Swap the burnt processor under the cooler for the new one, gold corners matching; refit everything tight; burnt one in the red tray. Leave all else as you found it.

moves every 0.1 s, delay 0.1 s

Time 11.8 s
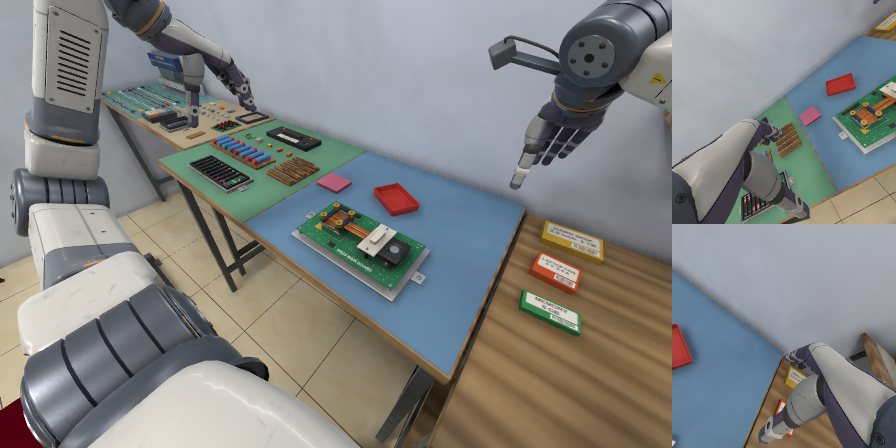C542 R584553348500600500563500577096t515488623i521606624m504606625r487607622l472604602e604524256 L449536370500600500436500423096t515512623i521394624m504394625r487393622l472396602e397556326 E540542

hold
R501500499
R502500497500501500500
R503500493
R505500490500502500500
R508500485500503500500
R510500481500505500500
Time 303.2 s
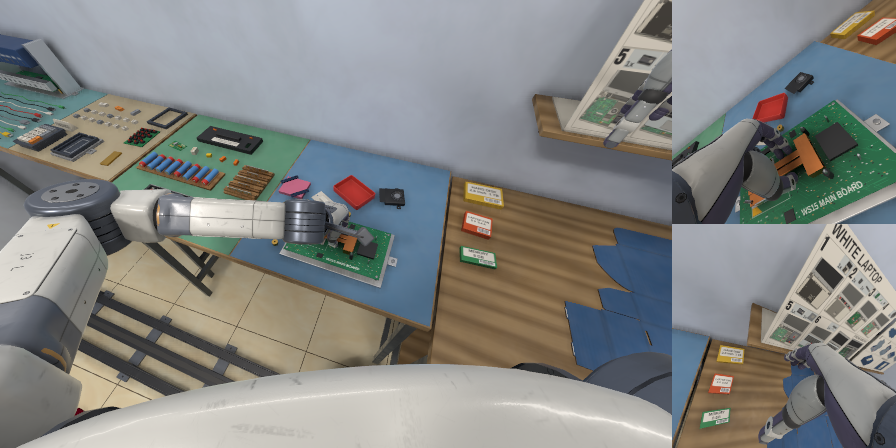C554 R606549333500600500572500569096t515488623i521606624m504606625r487607622l472604602e640539263 L503629337504600502467503406026t515474624i523434626m506433625r491460566l479461560e409572306 E495554

Lt500496500i500502500m500505500
Lt500499499i500503499m500501499
Lt501493498i500505498m500503498r500500499l500500499
Lt501488497i499507498m500505498r500500497l500500497
Lt501485496i499508498m500506498l501500497
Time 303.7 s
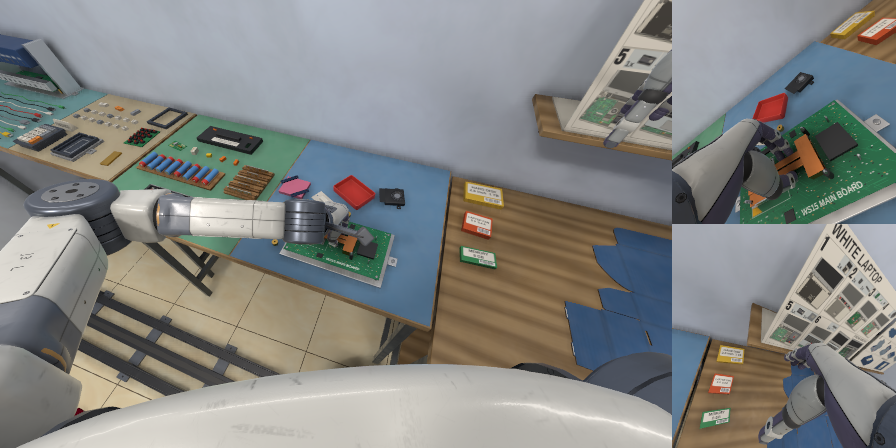C554 R606549333500600500572500569096t515488623i521606624m504606625r487607622l472604602e640539263 L503629337504600502467503406021t515473624i524438626m506436625r491459566l479461560e409572306 E495554

L500498500r499500497
L500495500m499506497r499500497l501499498
L500490500r500500497l500500498
L500484500r500500497l500500498
L500483500m500506498r500500497l500500498
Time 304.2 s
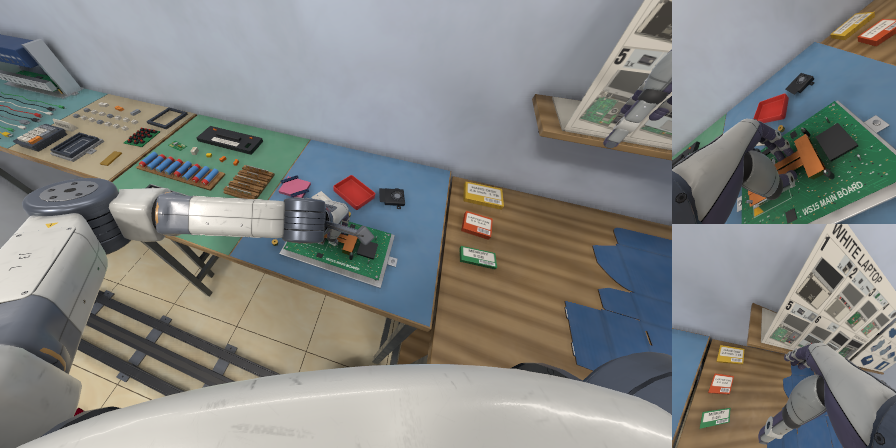C554 R606549333500600500572500569096t515488623i521606624m504606625r487607622l472604602e640539263 L503628337504600502467503406019t515472624i524438626m506437625r490460561l479460556e409572307 E495554

L500485500e499488503
L500491500t502485496r500499497l500499498
hold
hold
Lt502486496i498508497r500499499l500499498
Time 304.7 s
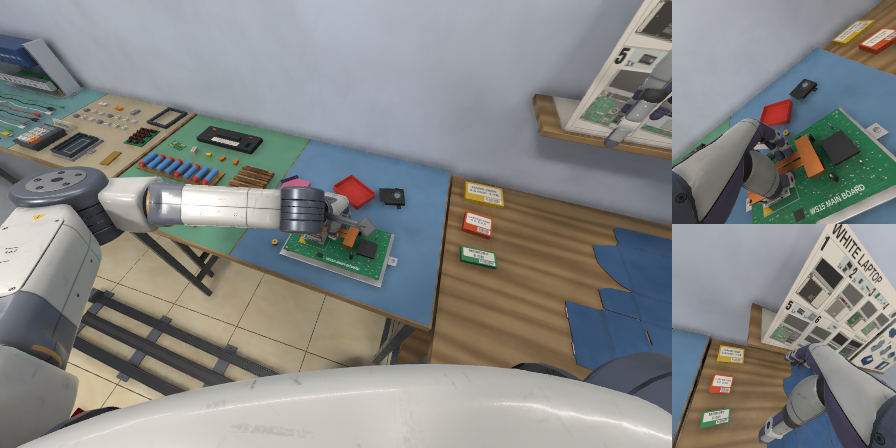C554 R606549333500600500572500569096t515488623i521606624m504606625r487607622l472604602e639539263 L503622337504600502467503406019t515472624i524438626m506437625r490459557l478459552e409567308 E495554

hold
L500499500
L502496500r499499499
L505493502
L515490506500500499500
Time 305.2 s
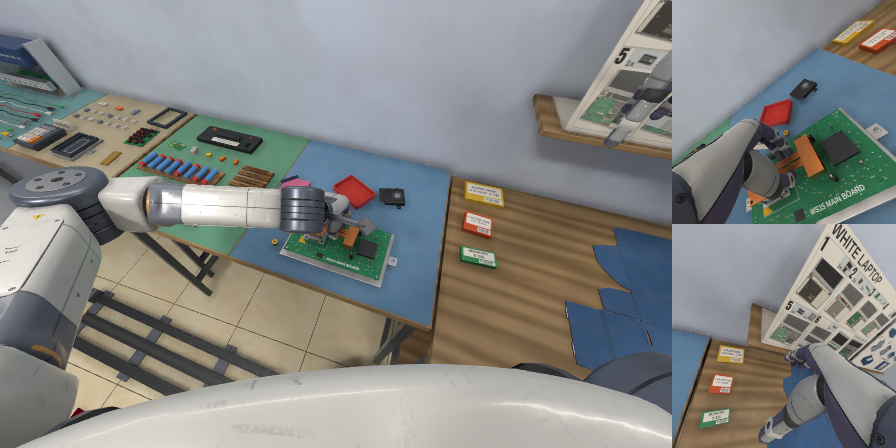C554 R606549333500600500572500569096t515488623i521606624m504606625r487607622l472604602e640539263 L503622337504600502467503406019t515472624i523438625m506437625r490458556l478458551e409567308 E495554

L527490512500500498500
L541493519500501497500
L550498523499501497500e544503514
L554504524499500497500e550503513
L554509524499500496500e550507509
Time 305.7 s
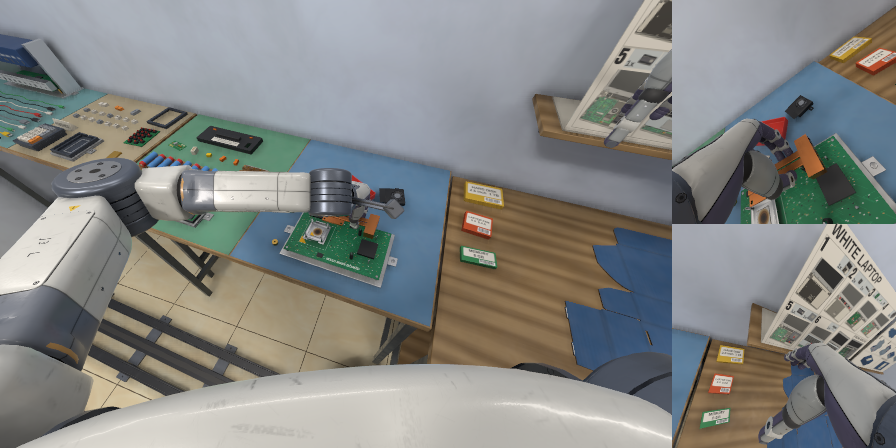C554 R606549333500600500573500569096t515488623i521606624m504606625r487607622l472604602e640539263 L518619343508600501466503406019t515472624i523438625m506437625r489457556l478458551e422568313 E495554

L552517523e549513504
L546522521500500497500e544515500
L536524516500500497500
L524524511e525519495
L511521506e513524492
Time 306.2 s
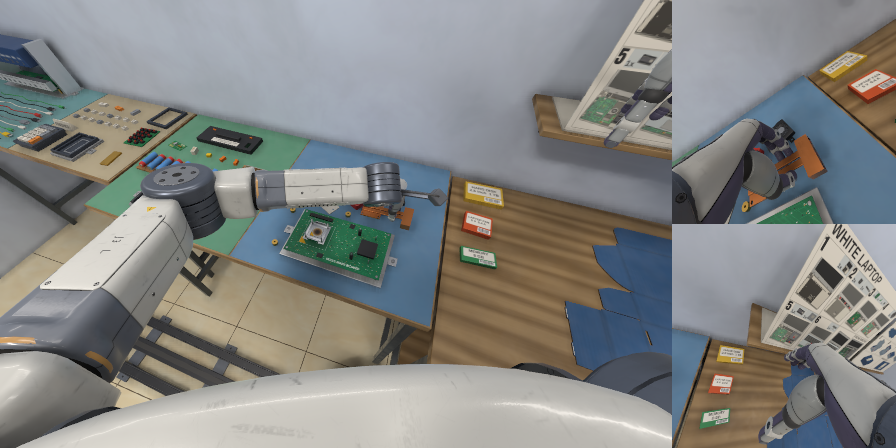C554 R606549333500600500573500569096t515488623i521606624m504606625r487607622l472604602e639539263 L542627354512599499467503406019t515472624i523438625m506437625r489457556l478458551e445573315 E495554

L504518502
L500513500
L500508500t501489497i499506498m500504498
L499504500t500496499i500502499m500502499
Lt500501500i500499500m500499500
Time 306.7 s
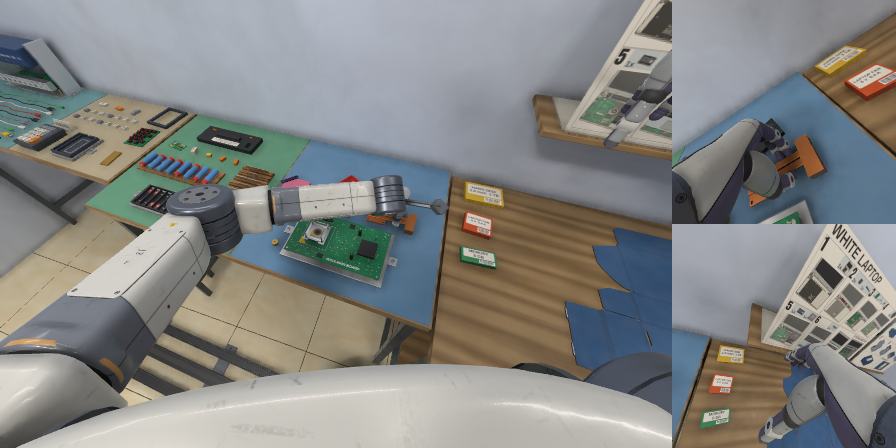C554 R606549333500600500573500569096t515488623i521606624m504606625r487607622l472604602e640539263 L545635356513599499467504406019t515472624i523438625m506437625r489457556l478458551e449580312 E495554

Lt500503500i500497500m500497500
L500500500t500505500i500495500m500495500
Lt500506500i500492500m500493500r500500503l500502504
Lt500503500i500494500r500501503l500501503
Li500497500r500502506l501502505
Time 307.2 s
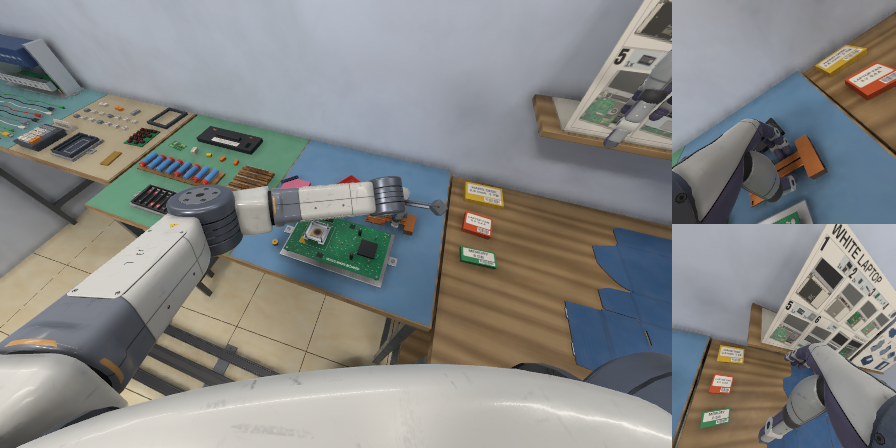C554 R606549333500600500572500569096t515488623i521606624m504606625r487607622l472604602e640539263 L545635356513599499467504406031t515477624i524432625m506431625r490458556l478459551e449581312 E495554

Lt500499500r500501503l501501503
hold
Lr500500502l500500502
hold
Lr500500502
Lr500500502l501500502
L500498500r500500502
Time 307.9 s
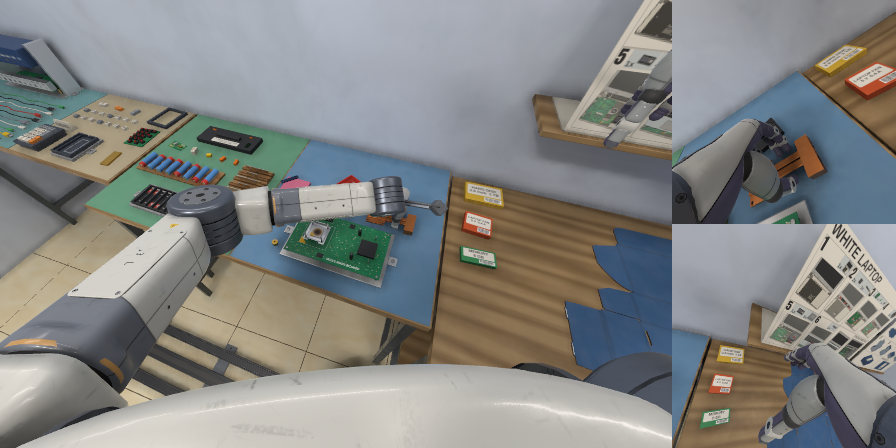C554 R606549333500600500572500569096t515488623i521606624m504606625r487607622l472604602e640539263 L545635356513599499467504406034t515478624i524429625m506428625r490459564l478461558e449581312 E495554

L500494500
L500487500r500501501
L500481500
L502480499t500512500i500488500m500488500
L503485499t500520500i500480500m500480500
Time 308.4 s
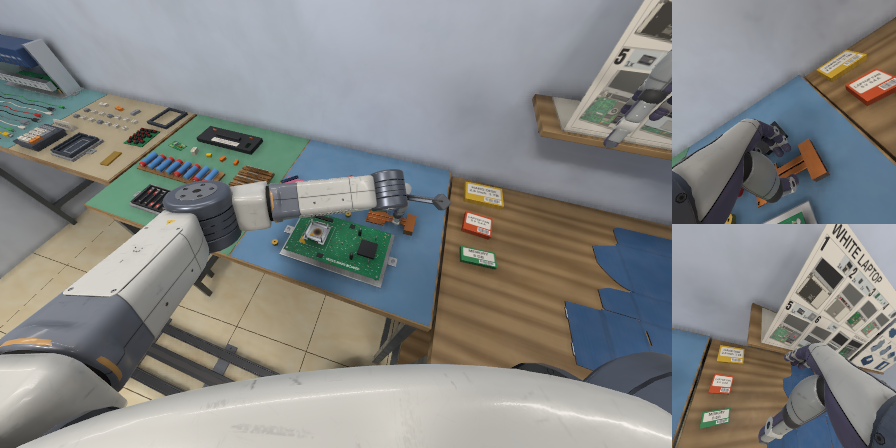C554 R606549333500600500572500569096t515488623i521606624m504606625r487607622l472604602e640539263 L545630356513599499467504406035t515478624i524428625m506428625r490460566l479461559e448579313 E495554

L505492498
L506497498499501501500
L506499498
L506500498
L506500497500500501500
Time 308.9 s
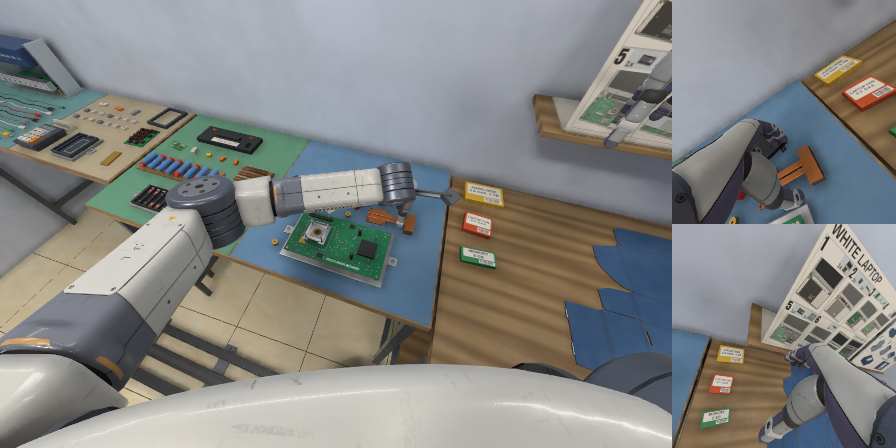C554 R606549333500600500573500569096t515488623i521606624m504606625r487607622l472604602e639539263 L547627355512599498466503406073t515497624i524409625m506409625r490460566l479461559e450577314 E495554

L506500497
L506500497
L506500498500501501500
L507500498
L507500498499500501500
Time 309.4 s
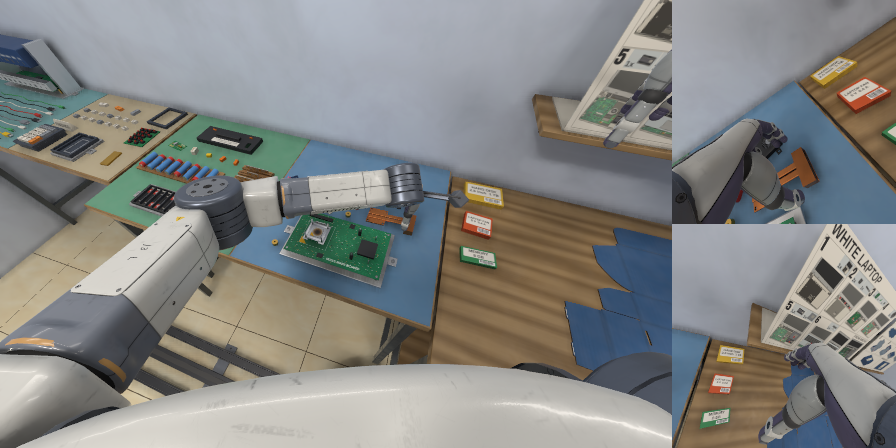C554 R606549333500600500572500569096t515488623i521606624m504606625r487607622l472604602e640539263 L550627353511599498465502406074t515498624i524409625m506409625r490460566l479461559e454577313 E495554

L506500497499500501500
L506500497
L505500498e505495501
L503500499e504494502
L501499500500500501500e502497501
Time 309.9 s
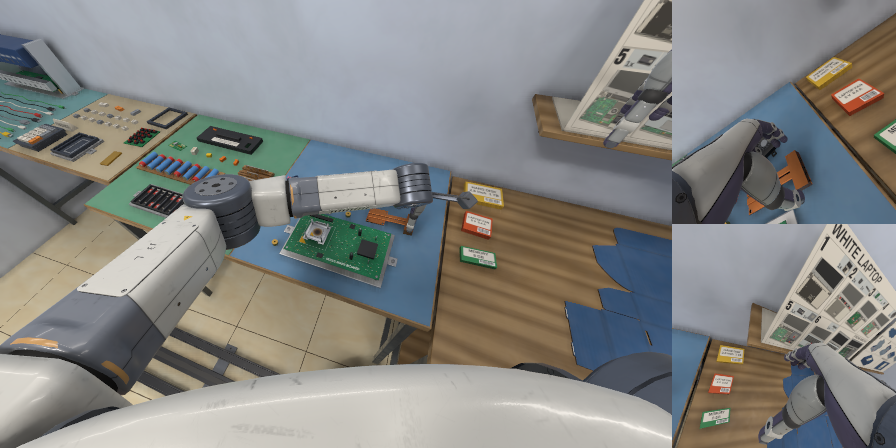C554 R606549333500600500572500569096t515488623i521606624m504606625r487607622l472604602e640539263 L553627352510599497465501406074t515498624i524409625m506409625r490460566l479461559e457576313 E495554

hold
L501500500
hold
hold
L500502500
L499506500
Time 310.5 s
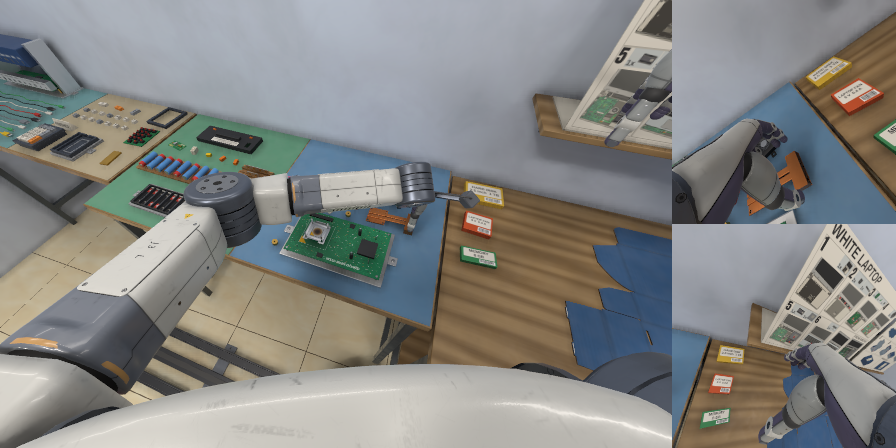C554 R606549333500600500572500569096t515488623i521606624m504606625r487607622l472604602e639539264 L553626352509600497465501406074t515498624i524409625m506409625r490460566l479461559e458575313 E495554

L499511499500501500500
L499515500
L500516500
L500515500
L500512500
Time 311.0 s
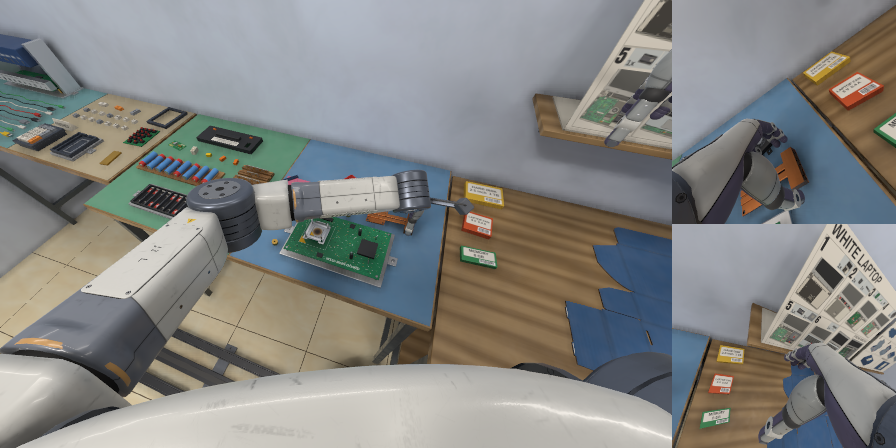C554 R606549333500600500572500569096t515488623i521606624m504606625r487607622l472604602e640539264 L553632352509600497464500407074t515498624i524409625m506409625r490460566l479461559e458578313 E495554

L500507500
L500503500
hold
hold
Lt500494500i500505500m500505500
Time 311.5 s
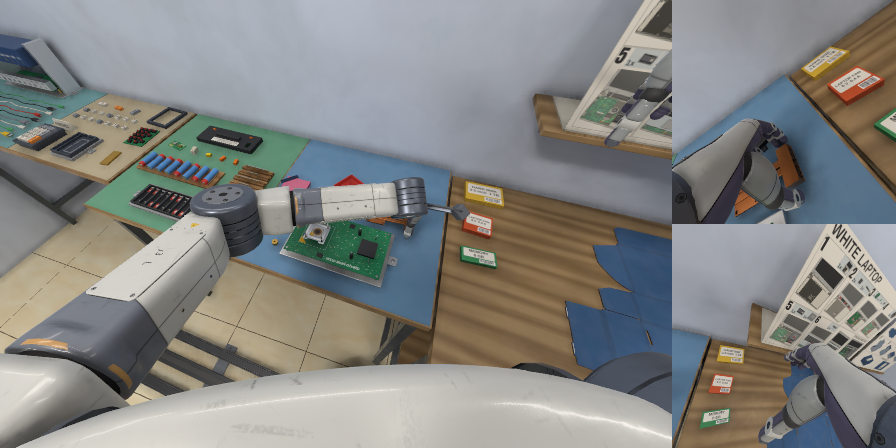C554 R606549333500600500572500569096t515488623i521606624m504606625r487607622l472604602e639539264 L553635352509600497464501407074t515498624i524409625m506409625r490460566l479461559e458580312 E495554

hold
Lt500494500i500505500m500505500
Lt500495500i500505500m500505500
Lt500495500i500505500m500505500
Lt500495500i500505500m500505500
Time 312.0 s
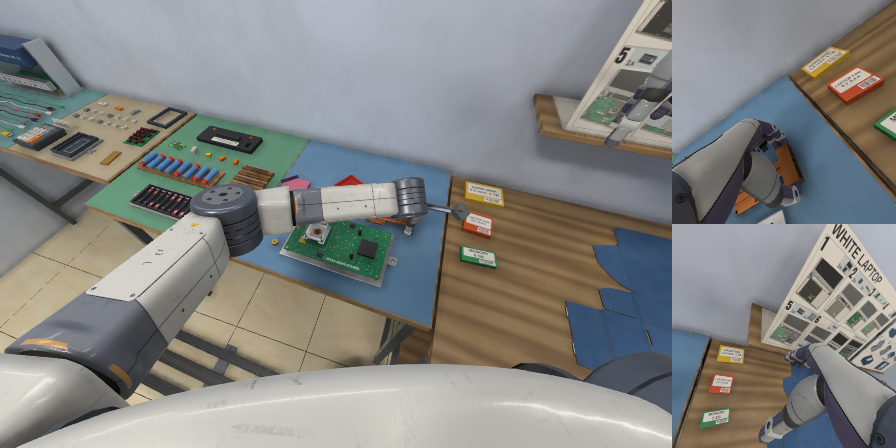C554 R606549333500600500572500569096t515488623i521606624m504606625r487607622l472604602e639539263 L553635352509600497464501407059t515490624i524416625m506416625r490460566l479461559e458580312 E495554

Lt500499500i500501500m500501500
Lt501485499i499507500m500506499r500500499l500500499
Lt502469495i499514499m500513497r500500497l500500497
Lt503459489i499520497m499519495l501500497
L500499500r500500497
L500496500t503460488i498522496m499521494r500500497l501499498
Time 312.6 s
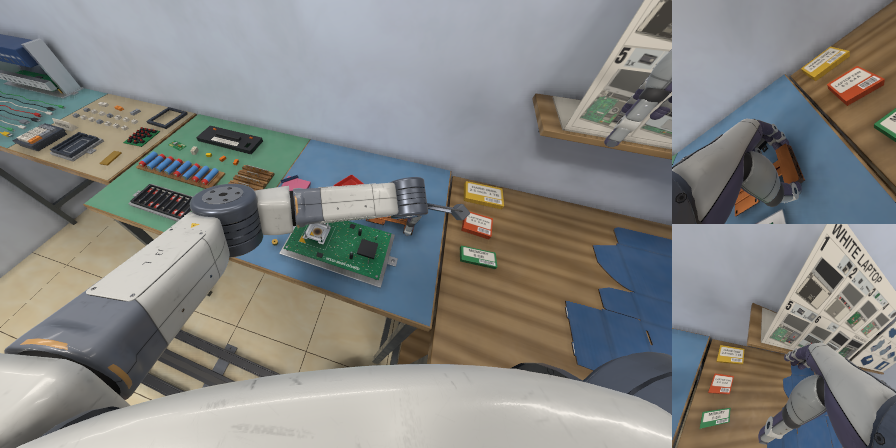C554 R606549333500600500572500569096t515488623i521606624m504606625r487607622l472604602e639539264 L553635352509600497464501407054t515487624i524418626m506418625r490460563l479461557e458580312 E495554

L500491500l501499498
L500485500r500500497l500500498
L500484500l500500498
L500487500t504460488r500499497l500500498
L500492500
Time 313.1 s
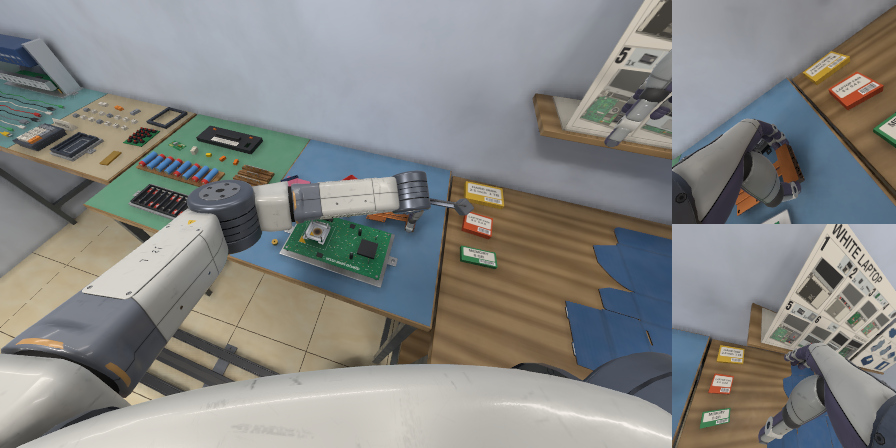C554 R606549333500600500572500569096t515488623i521606624m504606625r487607622l472604602e639538263 L553630352509600497464501407053t515486624i523418626m506418625r490460559l479460554e458578312 E495554

L500496500l500499498
hold
Lr500499499l500499499
hold
L500499500
L498496498500501500500r500498499l500499500e496494502
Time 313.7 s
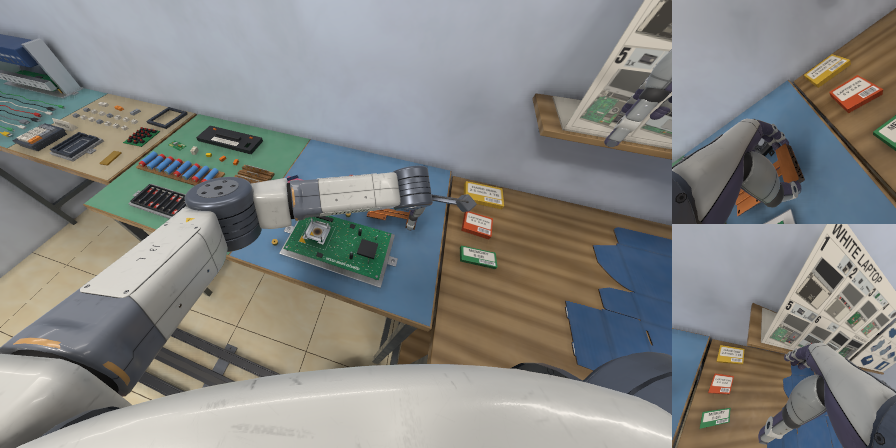C554 R606549333500600500572500569096t515488623i521606624m504606625r487607622l472604602e639539263 L553629352509600497464501407053t515487624i523418626m506418625r490458557l478459551e458577313 E495554

L494491494500504500500
L484483485500511501500
L473478474500519501500
L462476465500525501500
L455478459500530501500e436487500
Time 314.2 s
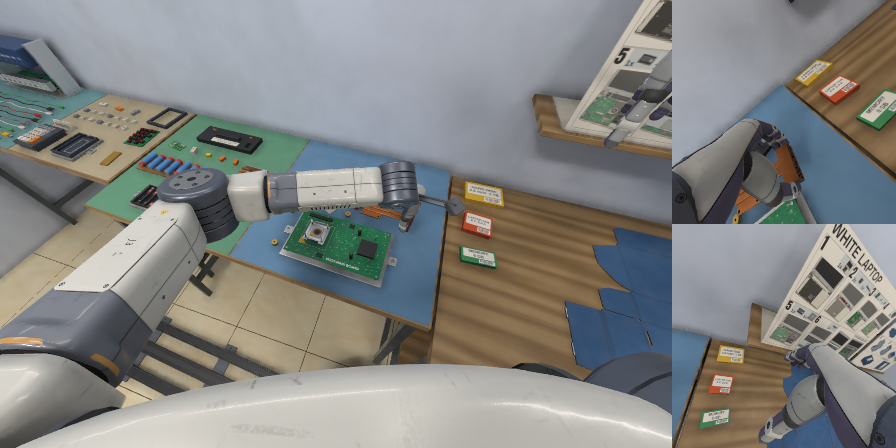C554 R606549333500600500572500569096t515488623i521606624m504606625r487607622l472604602e639539263 L546622345508600496448500415053t515487624i523418626m506418625r490457556l478458551e448574315 E495554

L453484455501532501500e437485496
L452490454501533501500e438486491
L452496452500534501500e441490486
L451498453500534501500e443491482
L451499453500534501500e447489480
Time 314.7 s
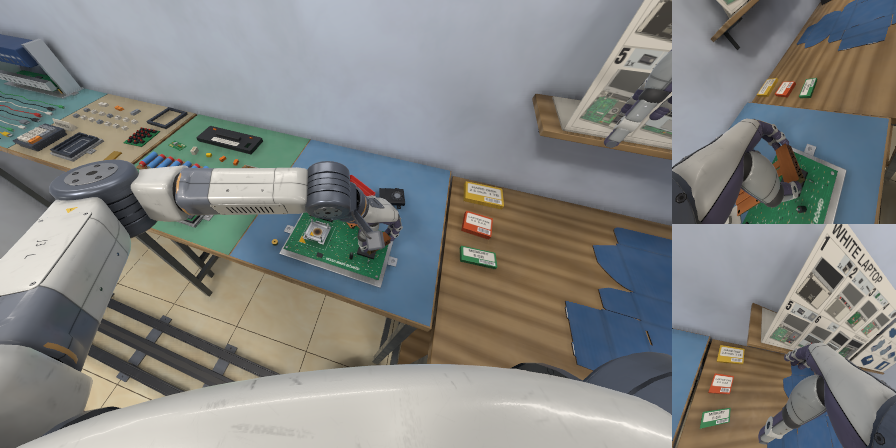C554 R606549333500600500572500569096t515488623i521606624m504606625r487607622l472604602e639539263 L523617323504600495411501454053t515487624i523418626m506418625r490457556l478458551e418568312 E495554

L451500453501534501500e451488478
L451502453501534500500e455490475
L452504453500534500500
L454510455500532500500
L458516460500529500500
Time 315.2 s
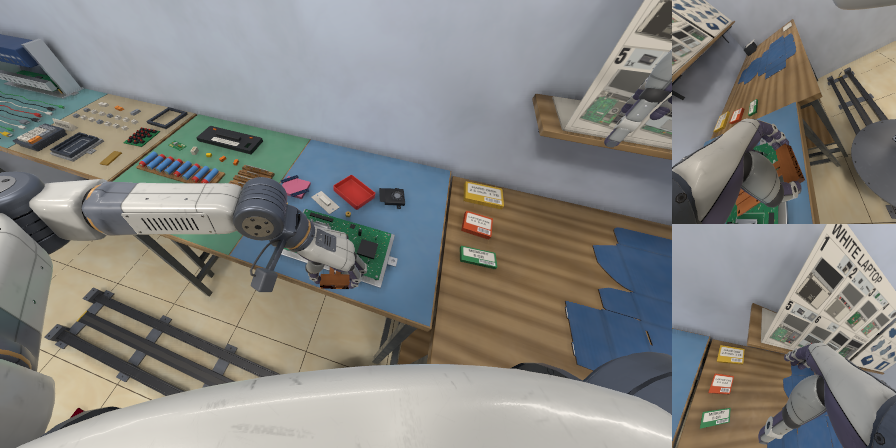C554 R606549333500600500572500569096t515488623i521606624m504606625r487607622l472604602e640539263 L499617300501600496400501509053t515487624i523418626m506418625r490457556l478458551e395564300 E495554

L469523471500521500500
L481526482500514500500
L492523491
L497517497
L500508500500500501500
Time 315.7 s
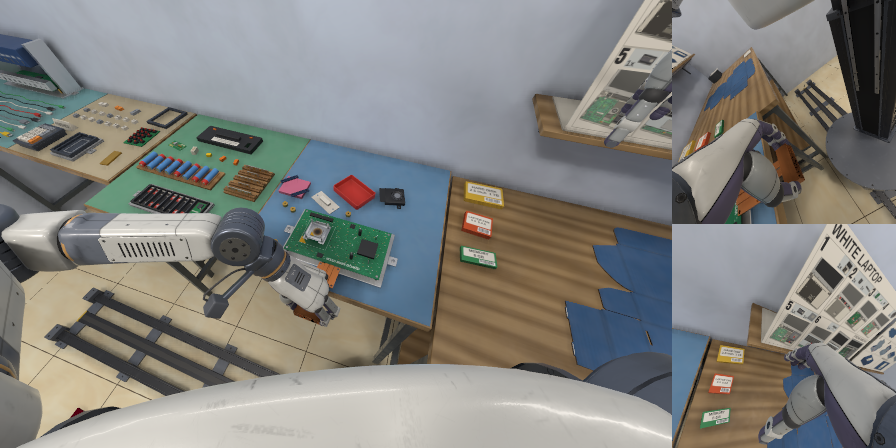C554 R606549333500600500572500569096t515488623i521606624m504606625r487607622l472604602e640539263 L488628289500600496406501535053t515487624i523418625m506418625r490457556l478458551e386568291 E495554

L500503500
hold
hold
L500503501501500500500
L500506502
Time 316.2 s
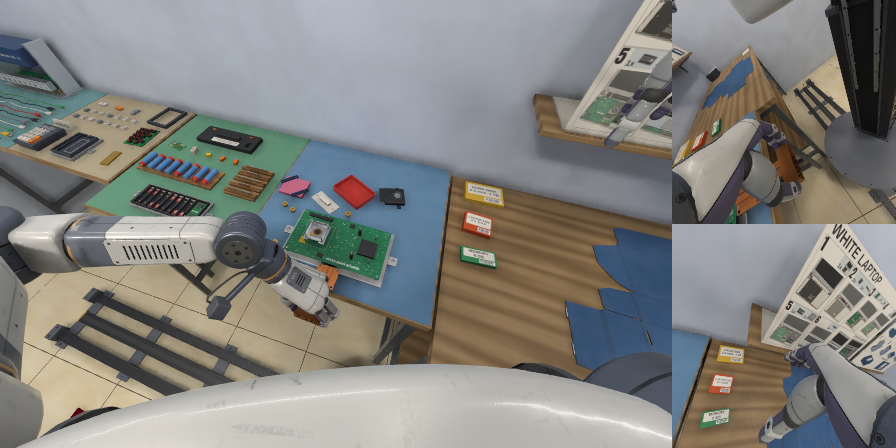C554 R606549333500600500572500569096t515488623i521606624m504606625r487607622l472604602e640539263 L488630289499600496406501535053t515487624i523418625m506418625r490457556l478458551e386570291 E495554

L500507502502501500500
L500506502
L501506501
L501505500
L500503500
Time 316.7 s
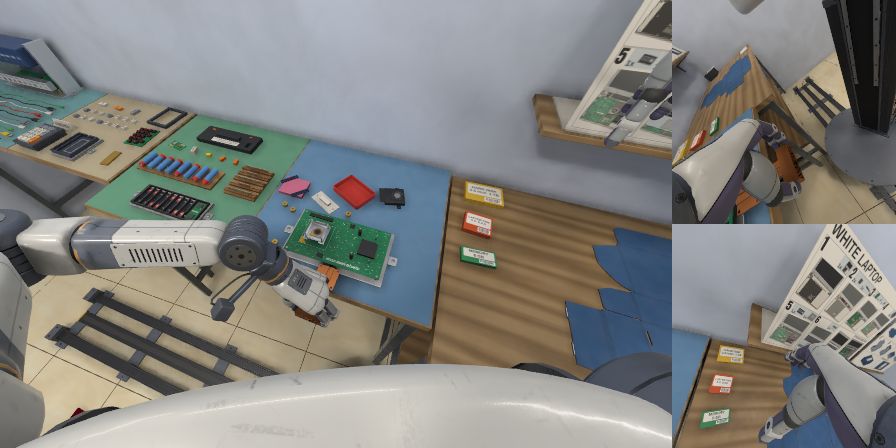C554 R606549333500600500572500569096t515488623i521606624m504606625r487607622l472604602e639539263 L488633290499600498407500536053t515487624i523418625m506418625r490457556l478458551e387571291 E495554

hold
hold
hold
L502500502
L503501505
L503501508500499499500t502460488m500521495
